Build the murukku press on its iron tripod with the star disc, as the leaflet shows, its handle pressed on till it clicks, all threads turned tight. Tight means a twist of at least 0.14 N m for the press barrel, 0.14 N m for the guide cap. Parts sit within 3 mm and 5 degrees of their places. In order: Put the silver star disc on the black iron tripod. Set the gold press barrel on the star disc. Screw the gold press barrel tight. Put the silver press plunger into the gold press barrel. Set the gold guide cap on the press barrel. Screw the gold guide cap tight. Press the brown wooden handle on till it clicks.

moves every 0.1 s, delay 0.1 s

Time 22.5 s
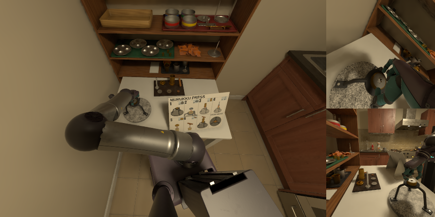C558 R446671371500600500494500600031t516515608i517577607m506544563r490543556l478542551e456568273

R501484499i499501500m500500506r500499504l500499504e499501488
R501489500m500500506r500498505l500499503e499502492
Rm500499505r500498504l501498503e500501496
hold
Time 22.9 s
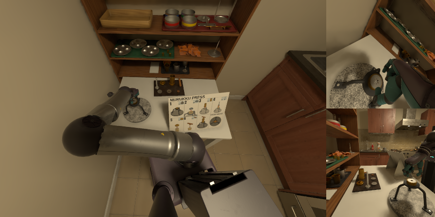C558 R447666371500600500494500600030t516516607i516578607m506543573r490540564l478539556e457567270

Rr500500502l501499502
hold
Rr500500501l500501501
hold
Rl500501501
hold
Rl500500501
Ri500500501
Rt500498504i500503506m500500505
Rt503491512i502511514m499505522
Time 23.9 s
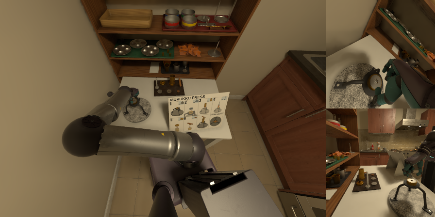C558 R446666371500600500494500600030t516516607i516578607m506543574r490540566l479539559e457567269

Rt500482516i504521516m499527543
Rt498477512i505521510m500552544
Rt499483504i506510503m501555526
Rt499490499i504505499m501535506
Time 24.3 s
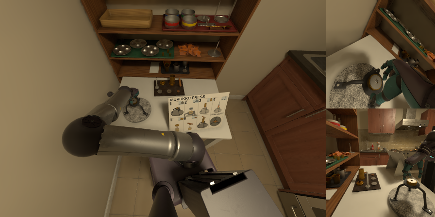C558 R447666371500600500494500600072t517498624i519601625m505568618r490540566l479539560e457567269

Rm501516499
Rt499498500m500506500
hold
hold
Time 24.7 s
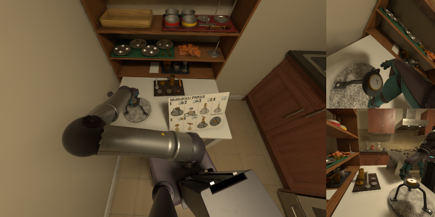C558 R447666371500600500494500600096t516488623i523606624m506605625r490540566l479539560e457567269

hold
hold
R508494506500499500500t500505501i500492502m500494500
R517489514500497500500t500511501i500483501m500488500
R530486528500495500500t500515501m500488500
